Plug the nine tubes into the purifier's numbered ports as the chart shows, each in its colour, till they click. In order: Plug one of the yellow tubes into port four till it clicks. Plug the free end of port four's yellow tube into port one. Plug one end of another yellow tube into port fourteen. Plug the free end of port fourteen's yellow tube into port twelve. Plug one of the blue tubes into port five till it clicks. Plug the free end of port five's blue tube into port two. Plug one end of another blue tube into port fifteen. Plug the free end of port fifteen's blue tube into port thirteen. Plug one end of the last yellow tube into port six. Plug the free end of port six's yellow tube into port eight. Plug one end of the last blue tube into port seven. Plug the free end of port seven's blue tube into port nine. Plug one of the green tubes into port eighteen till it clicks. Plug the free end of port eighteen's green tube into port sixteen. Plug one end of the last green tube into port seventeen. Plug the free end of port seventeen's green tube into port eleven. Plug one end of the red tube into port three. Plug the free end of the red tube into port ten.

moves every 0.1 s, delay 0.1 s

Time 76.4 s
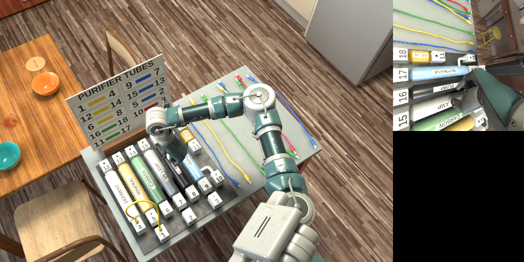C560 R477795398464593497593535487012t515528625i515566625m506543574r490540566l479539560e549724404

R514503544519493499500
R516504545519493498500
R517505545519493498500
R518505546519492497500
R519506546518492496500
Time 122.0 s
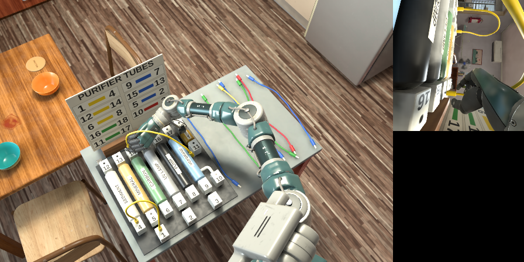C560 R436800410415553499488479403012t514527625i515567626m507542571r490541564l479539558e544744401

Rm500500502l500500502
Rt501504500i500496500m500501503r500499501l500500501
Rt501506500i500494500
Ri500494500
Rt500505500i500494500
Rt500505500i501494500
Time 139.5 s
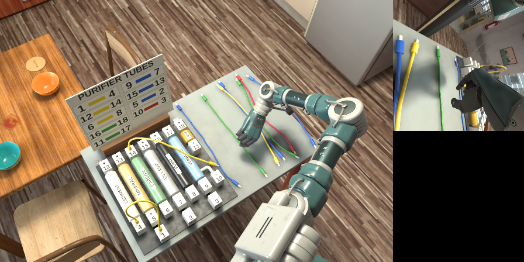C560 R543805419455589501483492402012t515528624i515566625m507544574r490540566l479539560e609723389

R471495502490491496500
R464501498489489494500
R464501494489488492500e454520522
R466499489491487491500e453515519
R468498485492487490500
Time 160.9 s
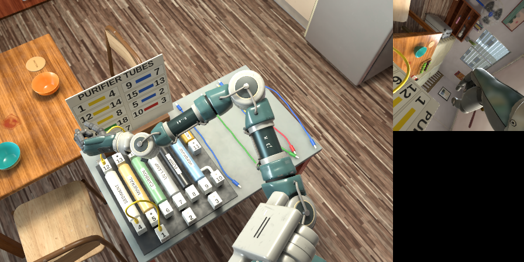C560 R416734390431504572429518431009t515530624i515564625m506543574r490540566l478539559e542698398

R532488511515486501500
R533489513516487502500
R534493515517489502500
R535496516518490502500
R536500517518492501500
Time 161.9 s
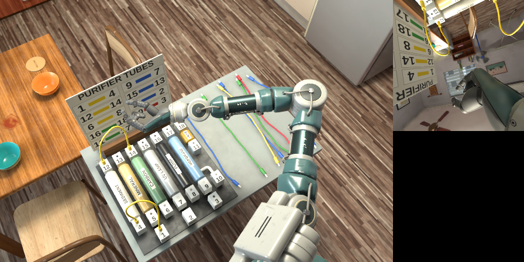C560 R450731406412470536453561436009t515530624i515564625m506543574r490540566l478539559e587721400

R534520523520498494500
R533522523519499493500
R532525523518499491500
R532528524517500490500
R531530525517500488500
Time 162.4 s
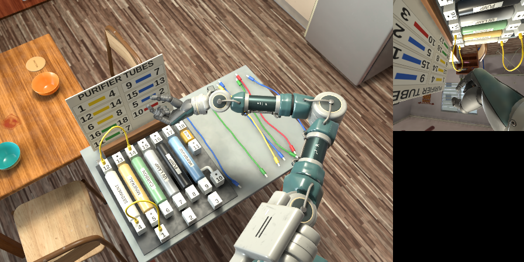C560 R467743419407471522464584459009t515530624i515564625m506543574r490540566l478539559e600727395

R531531524516500487500
R530531524515499486500
R528532523515499485500
R527533524514499485500
R526534523513499484500
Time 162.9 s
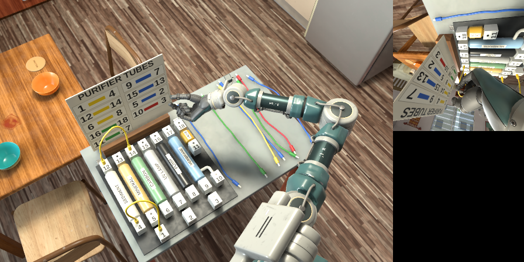C560 R481760431402488515486598484009t515530624i515564625m506543574r490540566l478539559e605728392

R525533523512499483500
R524533523511499483500
R521533523511498483500
R519532522510498482500
R515531521510498482500
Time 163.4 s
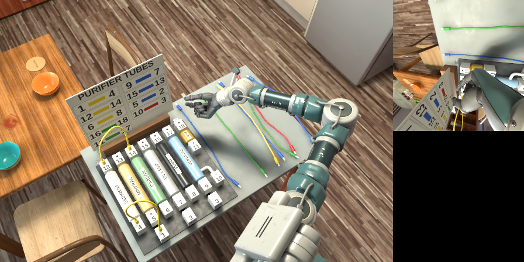C560 R493779444402514512514599505009t515530624i515564625m506543574r490540566l478539559e604727393

R513531521510498482500
R508531520510496482500
R504531519510496482500
R498529518510496482500
R493529517510495482500
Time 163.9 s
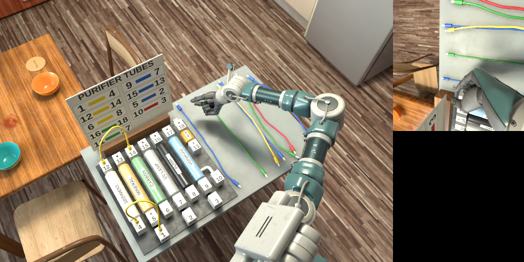C560 R498796455410541511543587523009t515530624i515564625m506543574r490540566l478539559e593728398

R485528515510494483500
R479527512511493484500e455502513
R475522508510494487500
R476516505509494490500
R485510501
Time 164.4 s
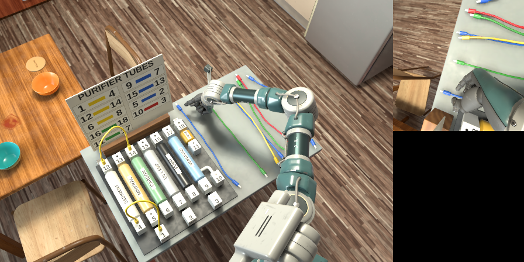C560 R489810462422562510560568542009t515530624i515564625m506543574r490540566l478539559e573729404

R495503499502499498500
hold
hold
hold
hold
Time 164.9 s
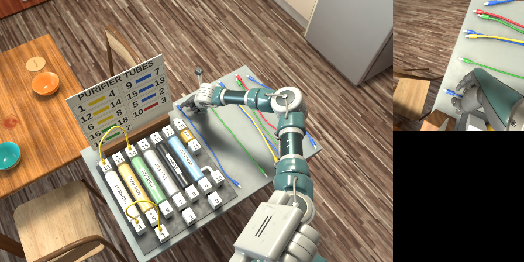C560 R487812462424565511561564545009t515530624i515564625m506543574r490540566l478539559e571729404

hold
R507492498502500498500t500498500i499502500
R516484499504500495500
R527480504506500491500
R533482510507500489500i500501500
R537486519509500487500
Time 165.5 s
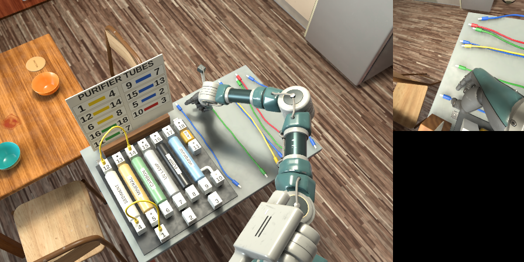C560 R497806465432571516568554550011t515528624i515565625m506544575r490540566l478539559e577727403

R539490524510500486500
R539494528511501485500
R538498530512502486500
R536502530512503487500
R536506528512503487500e493502502
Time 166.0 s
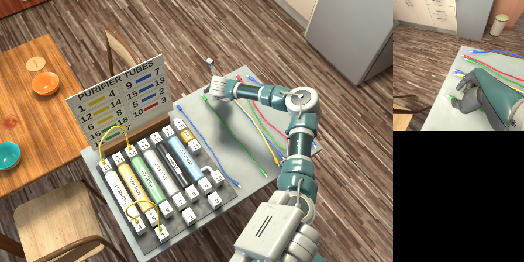C560 R516804480451581531579526556011t515528624i515565625m506544575r490540566l478539559e580727402

R533509525513504487500e488502503
R530513521513504488500
R520517515510504491500
R511518509507503494500
R504512504
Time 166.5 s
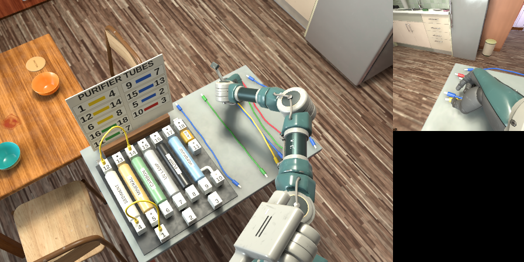C560 R529812491468581548584502554011t515528624i515565625m506544575r490540566l478539559e574730404

R502504500502501499500
hold
hold
hold
hold
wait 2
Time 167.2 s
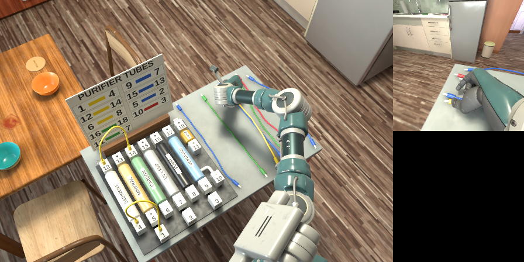C560 R530813491469581550585500553011t515528624i515565625m506544575r490540566l478539559e573731404

hold
R502503508500499500500
R503506516500498500500
R502508514
R500507504
R497505496
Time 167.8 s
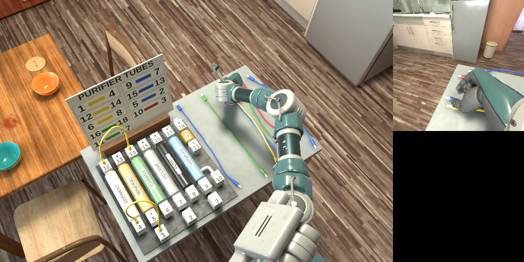C560 R530817496468581549584500554011t515528624i515565625m506544575r490540566l478539559e568733404

R494502493
R491500492
R492500493
R498500497t500499500
R504501500
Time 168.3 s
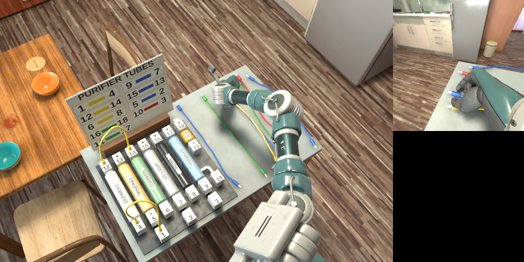C560 R527818494468581549584500554011t515529624i515565625m506544575r490540566l478539559e567734404

R505504501
R503507500
R501506499
hold
hold
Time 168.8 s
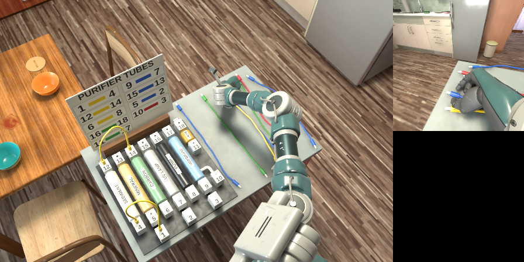C560 R528820495468581549584500554011t516528624i515565625m506544575r490540566l478539559e566735404

Rt499500500
hold
Rt498500500
Ri499502500
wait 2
R500501498500500499500t499504500i500497500
hold
Ri500496500
Rt499504500i500496500
Rt498504500i500496500
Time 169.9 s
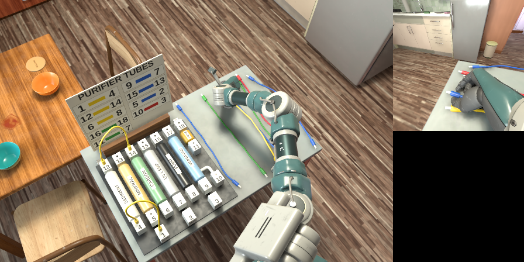C560 R528820495468581549584500554008t516530624i515562625m506543574r490540566l478539559e566735404

Rt498505500
Rt499509497i501491497m500500499r500500499
Rt500519494i503483494m500500497r500500497l501500498
Rt500520493i503482493
Rt500519493i503483493m500500497r500500497l501500497
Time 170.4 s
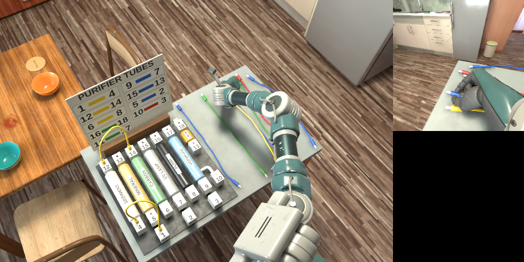C560 R528820495468581549584500554000t517535624i516556624m506543572r490540564l479539558e566735404

Rt500519493m500500497r500500497
Rt500517494i503485494m500500497l501500498
Rt499516495i502486495m500500497r500500497l500500498
Rt499514495i502488495m500500497l500500498
R501499499t499513496i501489496m500500497r500500497l500500498
R500498499t499511496i502491496m500500497r500501497l500501498
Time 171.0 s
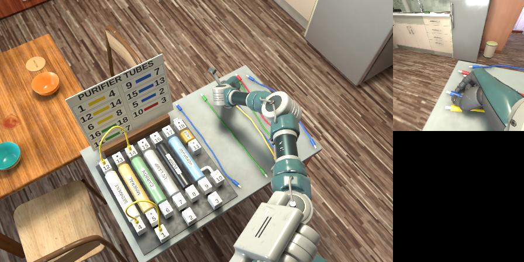C560 R528820495468581549584500554000t517535624i516556625m506544567r490540560l479540554e566735404

R497498505t499510497i501492498m500500497l500501498
R492498513i501493498m500500497
R487498519t500507498i500495498m500501498r499501499l500501499
R484498521500501500500t500503499i500498499m500501500r499502500
R487498517t501502499m500500502r500501501l500500501
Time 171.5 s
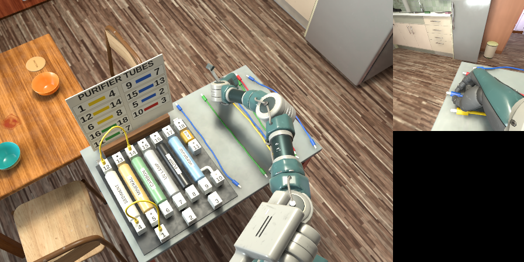C560 R525820500468581549584500554001t516535624i516557625m506544563r490541557l478541552e560737404

R492498510m500499503r500500502l501499502
R498499503501500500500t501504499i501496499
Rt501506499i501495499m500500501
R501499498t500503499i500497499
Rt499500500i499500500m500500499r500500499l500500499
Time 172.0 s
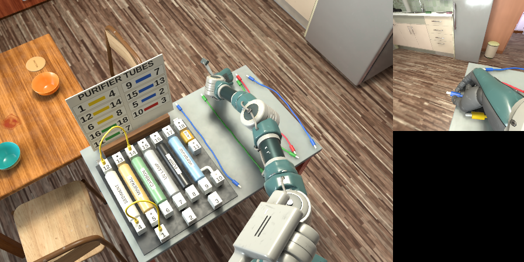C560 R521820506469581550584500554001t516534624i516558625m506544566r490542559l479540553e550743402

Rt500498500i500501500m500500499
Rt500498500i500502500
R501499497t500498500i500503500
hold
Rm500500501r500500501l500500501
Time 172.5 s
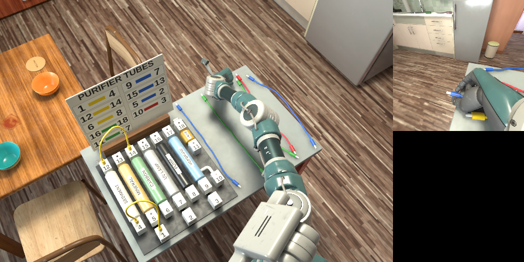C560 R521820506469581550584500554005t516532624i516560625m506544565r490541558l478540553e550743402

Rt499499500i499502500m500500505r500498503l500499503
hold
R500499497m500500504r500499505
R500500497i500501500m500501503r500501504l501500502
Rm500500502
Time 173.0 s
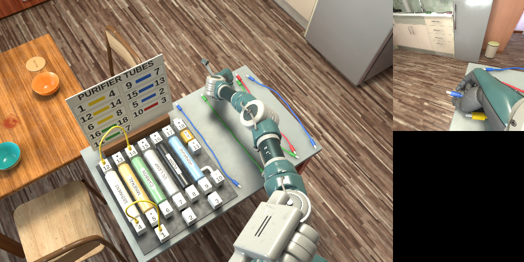C560 R521820506469581550584500554007t515531624i515563625m507544570r490540562l478539556e549744402

Rm500500502r500500502
Rm500500502r500500502l500500502
hold
Rm500500502l500500502
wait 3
R501498496
hold
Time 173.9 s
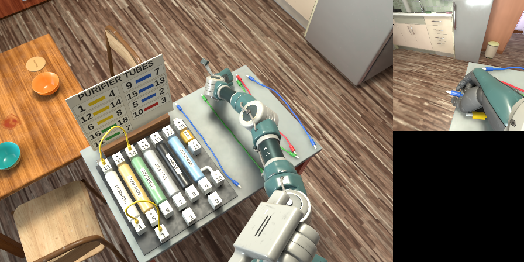C560 R521821506469581550584500554008t515531624i515564625m507544574r490540566l479539559e549744402

R502497496
hold
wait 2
Rt500502500i500498500
Rt500504500i500496500
Ri500496500
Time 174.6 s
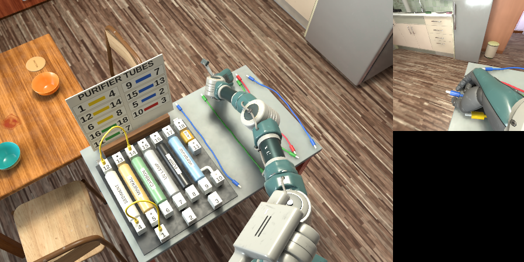C560 R521820505469581550584500554007t515531624i515563625m507544574r490540566l479539559e550743402

Rt500504500i501496500
Rt500504500i501495500
Rt500503499i501496499
Rt501512495i502487495m500500497r500500498l500500498
Rt502522491i503479490r500500497
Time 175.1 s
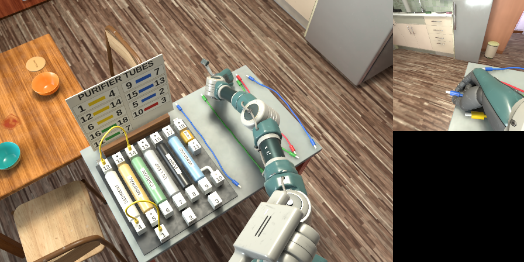C560 R521820505469581550584500554002t515534624i516559626m507544574r490540566l479539559e550743402

Rt503524490i504478490m500500497l501500497
Ri504478490m500500497r500500497
Rt503524490m500500497r500500497l501501498
Rm500500497l501501498
Rm500500497r500500497l500500498
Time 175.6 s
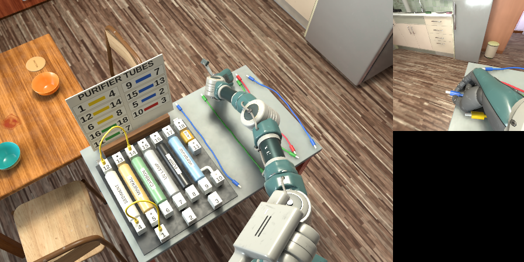C560 R521820505469581550584500554000t515536624i518557625m507544569r490540561l479540555e550743402

Rm500500497l500500498
hold
Rt504523491m500500497r500501497l500501498
R500494495500500501500
R499488491499501503500
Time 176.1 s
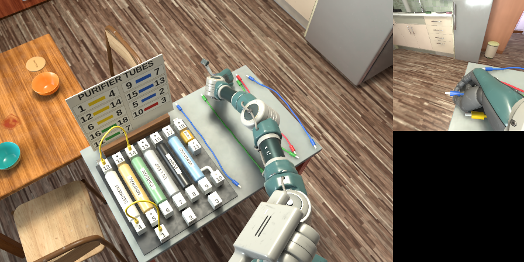C560 R521820505469581550584500554000t514536623i519557625m507544565r490541558l479540552e551742403

R497482485497502508500t505523491m500501498r499501499l500501499
R493478478495503514500
R489477473493504518500
R486477469491503519500t506523490r500502499
R484478466490503518500
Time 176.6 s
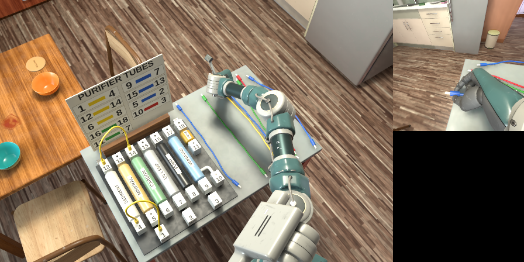C560 R517811497455577546585521549000t515536624i519557625m507545562r490542557l478542551e567731404

R483479464489502518500
R481479462489501518500
R481478459488500517500
R479478455487499516500
R478477452486498515500
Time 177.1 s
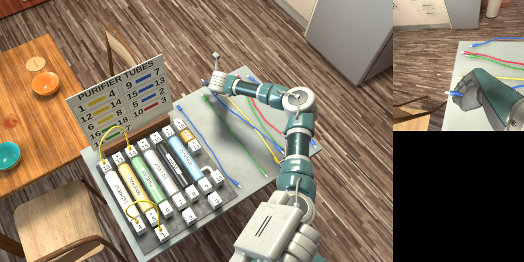C560 R507800478434568533575553539000t516536624i519558625m507545562r490543556l478542551e583727402

R477478450485497513500
R477478450485496511500t506523490i501477489
R477480449484495509500
R478481448484494507500
R478481448484494504500
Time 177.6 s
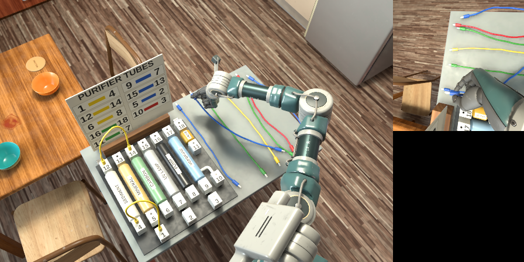C560 R496789452420559513560575526000t516536624i519558625m507545562r490543556l478542551e590726399

R478482447485494502500
R477483447484493500500t507523490
R478485446484493498500
R478486446483493495500
R478487445483494493500
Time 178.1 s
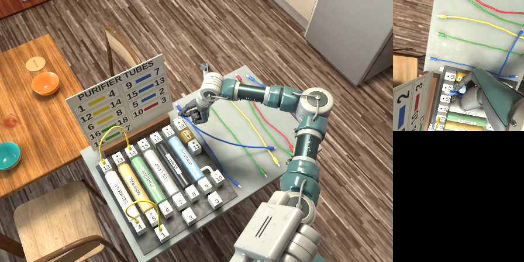C560 R485780426420559489558581511000t518536624i519558625m507545562r490543556l478542551e585725401

R478489446483494491500
R479491447483494489500
R481493449483495488500
R483495452484496487500e461481503
R484497454485497486500e459481502
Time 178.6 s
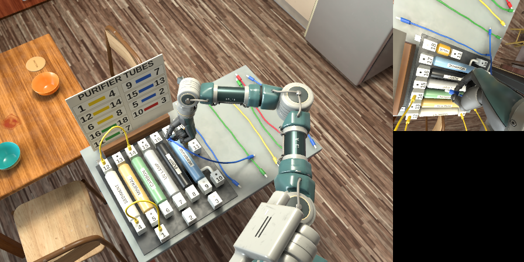C560 R475776399433565464571570495000t520536624i519558625m507545562r490543556l478542551e568722404

R484497457486498486500e459486500
R486502458485498485500
R487503461486498485500
R488506462486499484500
R488507462487500484500
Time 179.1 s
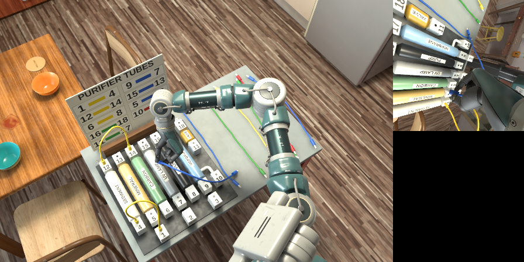C560 R468777377452569445587546483000t520536624i519558625m507545562r490543556l478542551e547719404

R488510464487500484500t502523490
R489511465488501484500
R490515467488501483500
R491517468489502483500
R492523469489502483500
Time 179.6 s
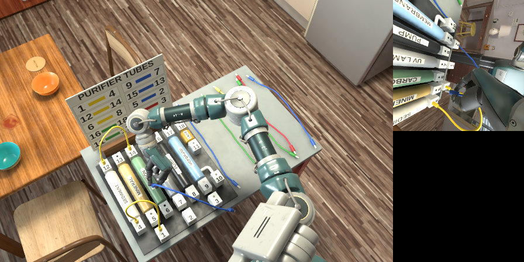C560 R463783360472566431596514475000t519536624i519558625m507545562r490543556l478542551e528726399

R492527470489503483500
R494530475491503485500e470524483
R495529481493502488500e477523484
R498521488496501493500
R500511494498501497500
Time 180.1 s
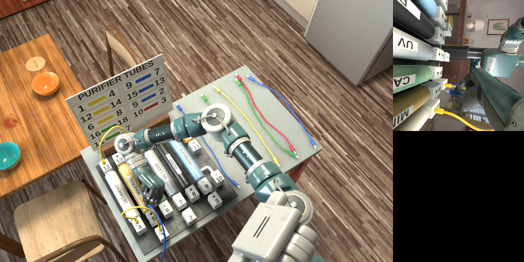C560 R460796347486560421595485471000t519536624i519558625m507545562r490543556l478542551e516738391

hold
hold
hold
hold
hold
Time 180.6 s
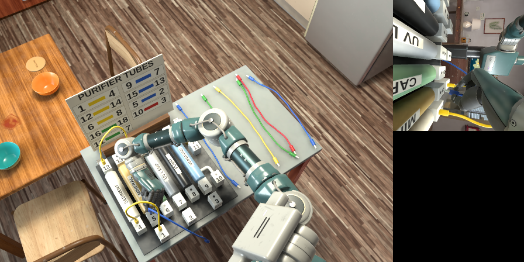C560 R460798347486560421594484471000t519536624i519558625m507545562r490543556l478542551e516738391

R500500499
R500501500
hold
hold
hold
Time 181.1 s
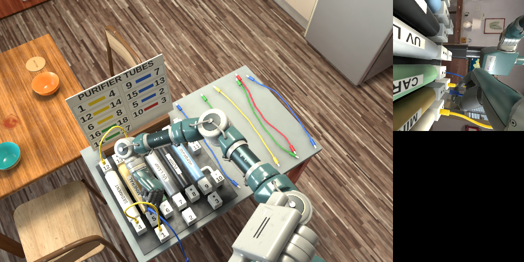C560 R460798347486560421594484471000t519536624i519558625m507545562r490543556l478542551e516739391

hold
hold
hold
hold
hold
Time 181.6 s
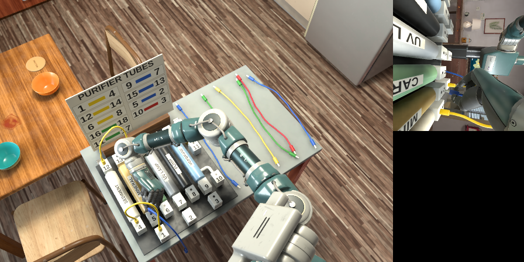C560 R460798347486560421594484471000t519536624i519558625m507545562r490543556l478542551e516739391

hold
hold
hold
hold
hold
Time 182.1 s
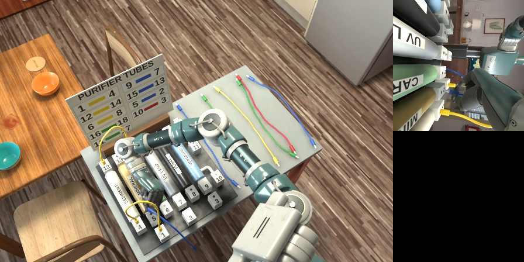C560 R460798347486560421594484471000t519536624i519558625m507545562r490543556l478542551e516739391

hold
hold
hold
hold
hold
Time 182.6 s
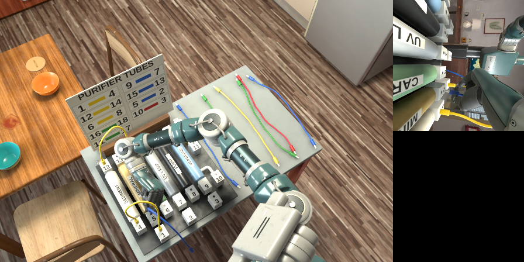C560 R460798347486560421594484471000t519536624i519558625m507545562r490543556l478542551e516739391

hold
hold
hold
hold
R501501499499500503500
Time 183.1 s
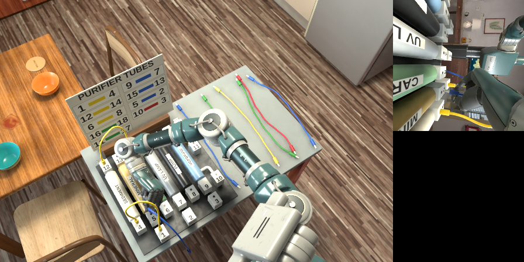C560 R460798347486560421594484471000t519536624i519558625m507545562r490543556l478542551e516739391

R501502500498500507500
R501503500497500509500
R501502500497500509500
R500502499498500506500
hold
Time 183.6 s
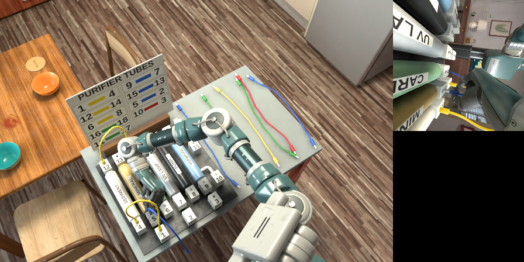C560 R460799347479554419595494471000t519536624i519558625m507545562r490543556l478542551e519740393

hold
hold
hold
R501499499
Rt503527488i503472486
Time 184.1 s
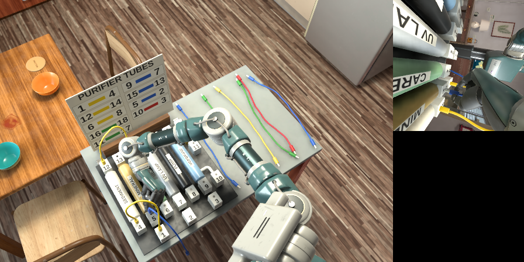C560 R460799347478554419596495471000t519536624i519558625m507545562r490543556l478542551e519740393

R501500499500500501500t505538479i506462476m500500501
R501501498t505539478i507461475
R501502498500500501500t505540477
R501504499
R501506499
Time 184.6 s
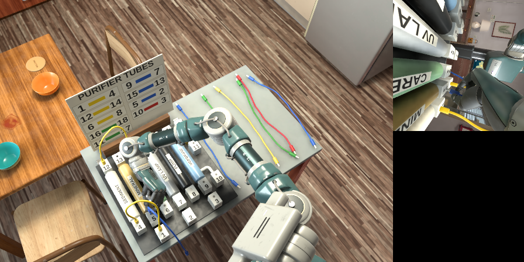C560 R460800347478553418596496471000t520537623i516558625m507545563r490543556l478542551e519740393

R501508499
Rt502538478i509460474m500500499
R501506498
hold
hold
